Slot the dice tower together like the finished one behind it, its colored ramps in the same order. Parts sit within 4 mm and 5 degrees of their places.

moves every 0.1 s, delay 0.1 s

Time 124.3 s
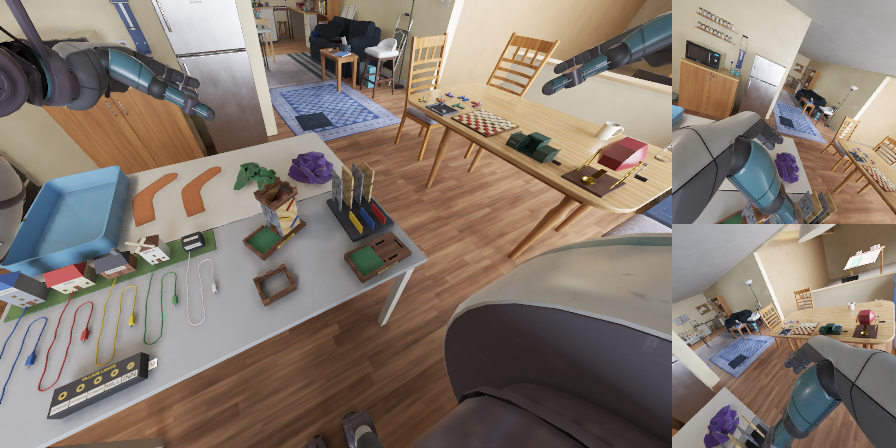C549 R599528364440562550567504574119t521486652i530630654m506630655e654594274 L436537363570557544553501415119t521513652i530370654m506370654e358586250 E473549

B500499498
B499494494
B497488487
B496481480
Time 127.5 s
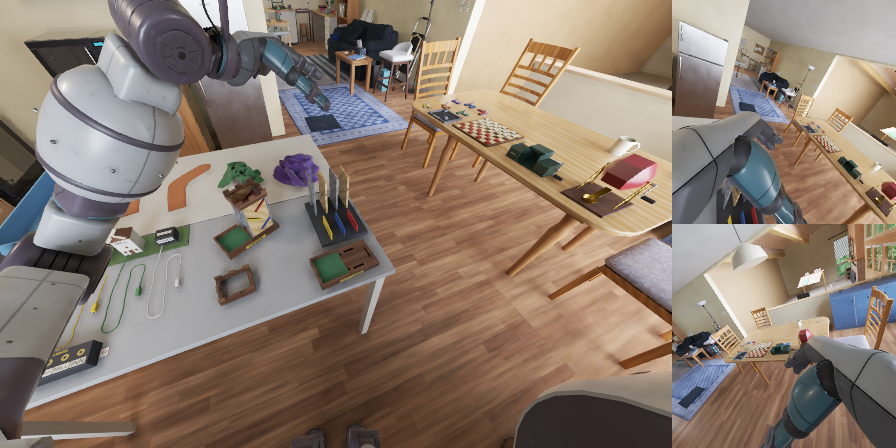C549 R642528315464562570590504543119t521486652i530630654m506630655e658594212 L491537378581557514516502401119t521513652i530370654m506370654e376586304 E495548

hold
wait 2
L501504504501502502500t500497501i500503501m500503500
L502508508503504505500t500494501i500506501m500507500
L504514514505507508500t500491501i500509501m500510500
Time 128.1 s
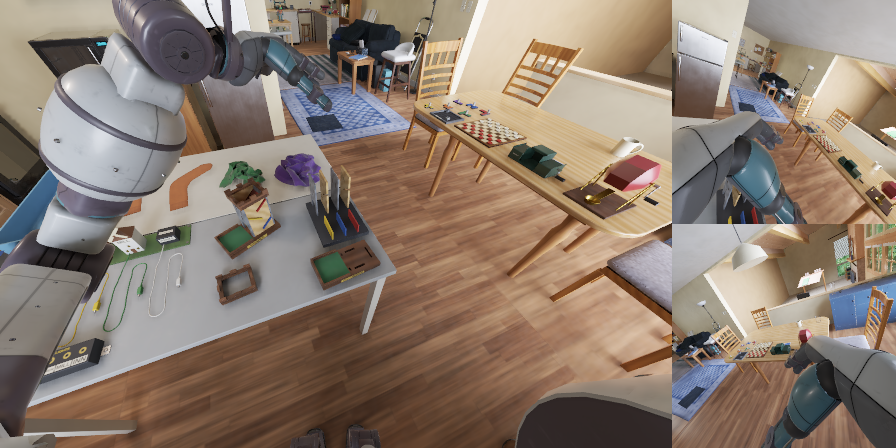C549 R642528315464562570590504542119t521486652i530630654m506630655e658594211 L492537378581557514515502401119t521513652i530370654m506370654e376586304 E496548

L506519518507509511500t500490500i500510500m500511500
L506523522508510512500t500490500i500510500m500511500
L506522522508511513500t500489500i500510500m500511500
L507523522508511513500t500489500i500510500m500511500
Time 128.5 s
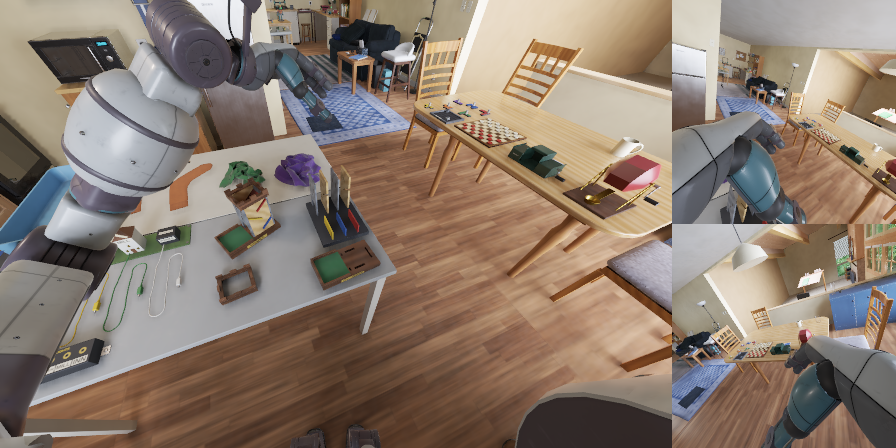C549 R642528315464562570590504542119t521486652i530630654m506630655e658594211 L493544384574566510503511401100t522502653i530382655m506382654e377585306 E496548

L507522522508511513500t500489500i500511500m500511500
L507524522508511513500t500489500i500511500m500511500
L507523522508510513500t500489500i500511500m500511500
L507525523508510513500t500490500i500511500m500511500
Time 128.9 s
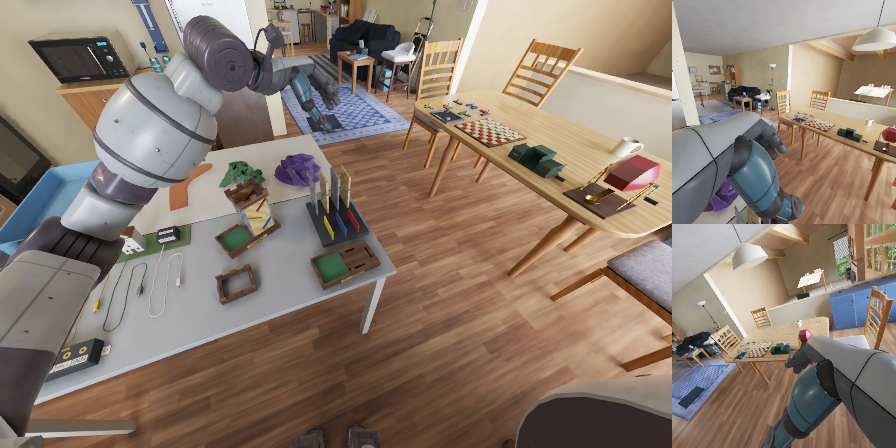C549 R642528315464562570590504542119t521486652i530630654m506630655e658594211 L496556395559580507480523405070t522488653i530397655m506397654e380583309 E496548

L508525523509511513500t500491500i500511500m500511500
L508526523509511513500t500491500i500511500m500511500
L508525524508511513500t500491500i500511500m500511500
L508526524508511513500t500491500i500511500m500511500
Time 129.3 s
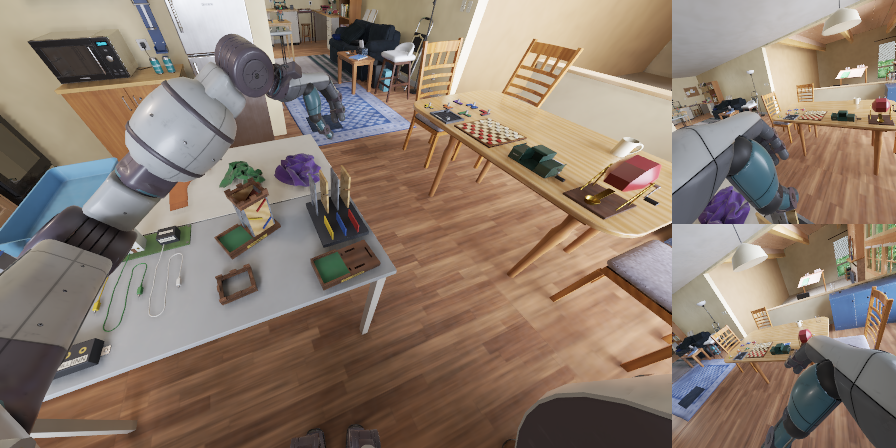C549 R642528315464562570590504542119t521486652i530630654m506630655e658594211 L499568405544589509460528413044t522476653i530411655m506411655e385581313 E496548

L508528524509510513500t500490500i500507500m500505500
L508528524509510513500t500490500i500506500m500505500
L508528524508511513500t500498499i500504499m500502499
L508529525508511513500t501491497i500509497m500506498e516493511
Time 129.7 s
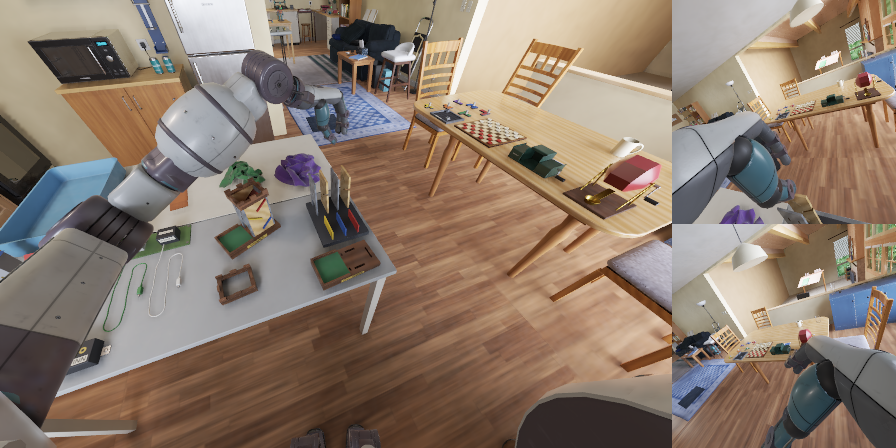C549 R642528315464562570590504542119t521486652i530630654m506630655e658594211 L501580415528595514441528424023t522464653i530422655m506421655e392579318 E496548

L509530525508511513500t500499500i500501500m500502500
L508528525509511513500t500499500i500501500m500499500
L508530524509511513500t500492498i500505498m500501499
L508529524509511513500t499501501i500498501m500500501
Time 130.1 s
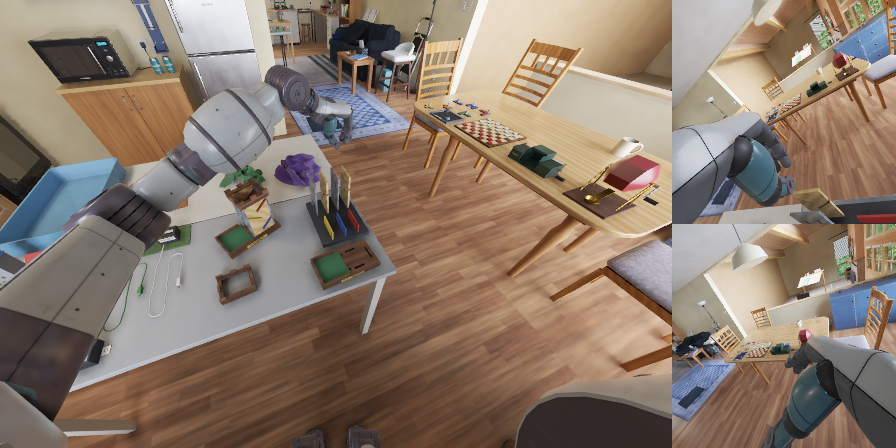C549 R642528315464562570590504542119t521486652i530630654m506630655e658594211 L504592426512597522424523439015t522461652i530426654m506424654e400577323 E496548

L508528524508510513500t500499500i500499500m500500501
L508527523508510513500t500494499i500502500m500502500
L508527521508510512500t500502501i500497501m500499500
L506523518507509510500m500499500
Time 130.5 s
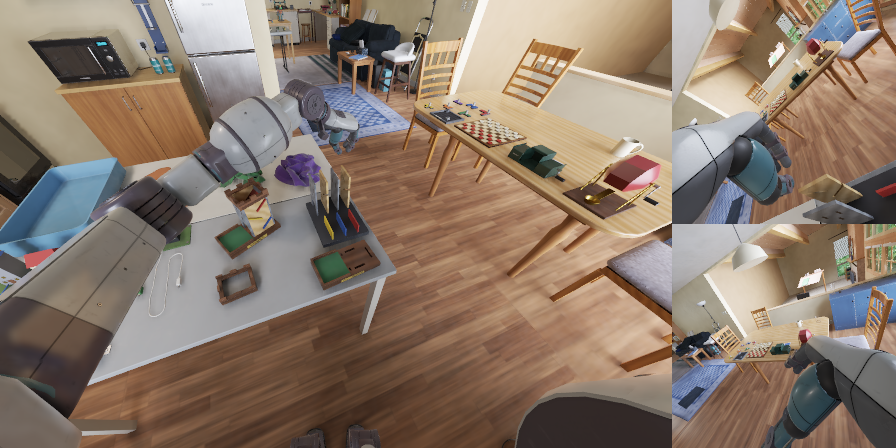C549 R642528315464562570590504542119t521486652i530630654m506630655e658594211 L507605437498594533412514454011t522457652i530427654m506424654e410576328 E496548

L505518514506507508500
L503511510504505506500
L502508506503503504500
L501503503
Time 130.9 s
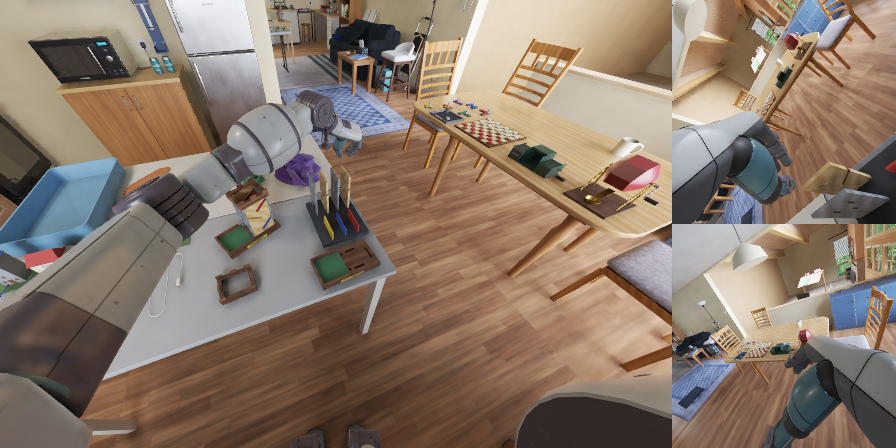C549 R642528315464562570590504542119t521486652i530630654m506630655e658594211 L509613444490591541406506466016t521460653i530424655m506424654e417576330 E496548

hold
hold
hold
hold
L500508500
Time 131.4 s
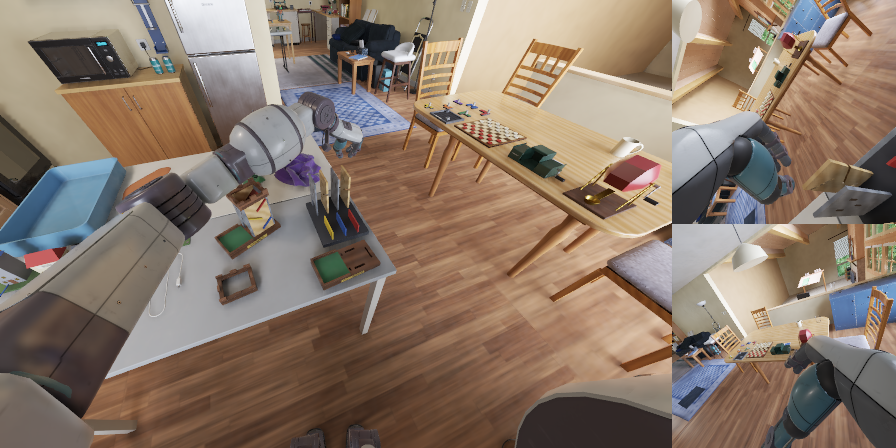C549 R642528315464562570590504542119t521486652i530630654m506630655e658594211 L509614445490590542406505467016t521460653i530424655m506424654e417576330 E496548

L501516500499500501500
L502523499e502506499
L502525499
L500528499
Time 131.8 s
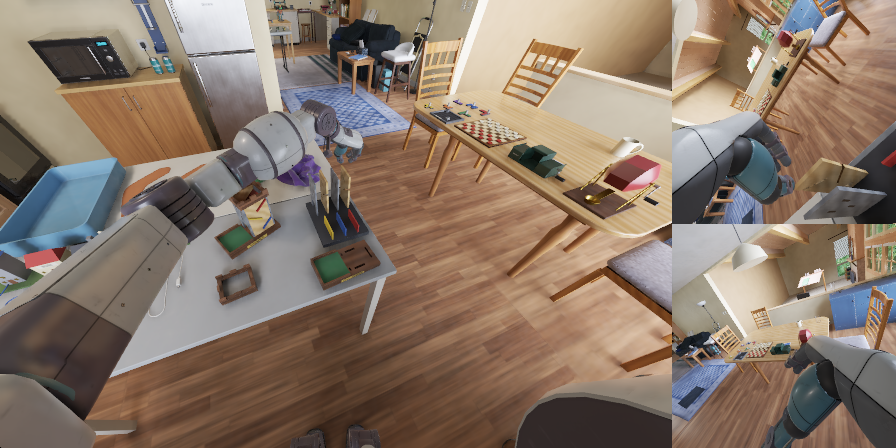C549 R642528315464562570590504542119t521486652i530630654m506630655e658594211 L510620444489590542406504467016t521460653i530424655m506424654e418577330 E496548

L501527499500501500500
L501523499
L501522499
L500518500
